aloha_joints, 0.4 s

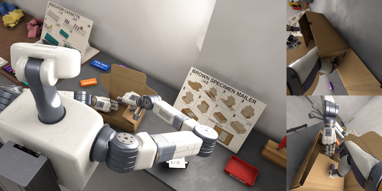R joints 65 45 -90 104 91 -25 -39, 499 -32 104, 20 26 -94, 13 95 29, 27, tips 16 17 106, 16 76 107, 6 43 75, -10 41 66, -21 39 60. L joints 35 43 -71 108 17 -41 -26, 522 107 18, 68 20 -70, -11 98 16, 24, tips 15 -41 123, 22 -55 120, 4 -105 125, -13 -106 121, -28 -104 102. Torso joints 767. Base. Camera -289 -400 1134, 64 23 -73, 39 -92 6
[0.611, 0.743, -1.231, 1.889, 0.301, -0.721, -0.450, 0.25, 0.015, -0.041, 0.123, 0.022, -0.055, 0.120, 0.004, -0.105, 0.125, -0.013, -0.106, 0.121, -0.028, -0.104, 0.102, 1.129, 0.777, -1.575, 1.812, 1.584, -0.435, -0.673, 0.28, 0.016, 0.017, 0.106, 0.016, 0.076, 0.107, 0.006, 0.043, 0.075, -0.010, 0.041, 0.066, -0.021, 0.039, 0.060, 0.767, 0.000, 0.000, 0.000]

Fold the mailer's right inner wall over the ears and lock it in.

[0.618, 0.730, -1.245, 1.865, 0.307, -0.746, -0.462, 0.10, 0.015, -0.053, 0.118, 0.021, -0.052, 0.119, 0.010, -0.101, 0.126, -0.013, -0.106, 0.122, -0.028, -0.105, 0.102, 1.035, 0.809, -1.500, 1.781, 1.763, -0.421, -0.920, 0.28, 0.016, 0.018, 0.106, 0.016, 0.076, 0.107, 0.006, 0.043, 0.075, -0.010, 0.041, 0.067, -0.021, 0.039, 0.060, 0.767, 0.000, 0.000, 0.000]
